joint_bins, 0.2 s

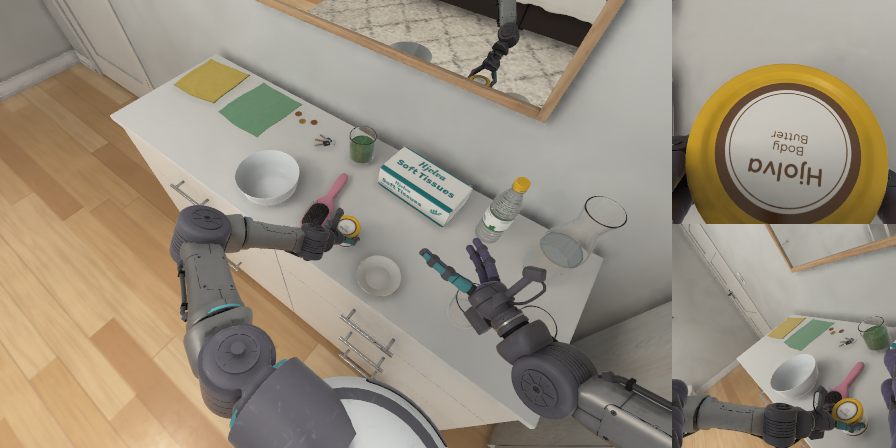R joints 146 29 50 135 -28 32 93, 297 55 388, 45 89 -7, 79 -43 -43, 83, tips 0 -50 96, 8 49 97, -8 49 97. L joints 71 69 73 103 18 35 -8, 401 304 53, 71 2 -71, 3 -100 0, 57, tips 0 35 96, 8 -34 96, -8 -33 97. Torso joints 356. Camera 35 44 782, 43 34 -84, 62 -78 0

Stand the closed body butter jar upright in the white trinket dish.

128 128 128 128 128 128 128 255 128 128 128 128 128 128 128 128 128 140 133 125 144 139 133 114 130 128 128 128 128 128 128 128 128 128 128
